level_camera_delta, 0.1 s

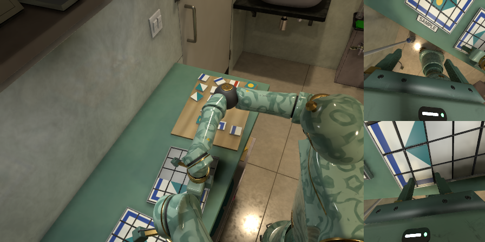R -11 921 470, 0 100 -1, 32 1 95, 52. L -49 714 216, -1 100 0, 17 0 99, 110. Base. Camera 1801, -6 75 66, 100 8 0

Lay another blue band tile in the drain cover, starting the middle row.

R500498500500500500506 L500500500 B500500500
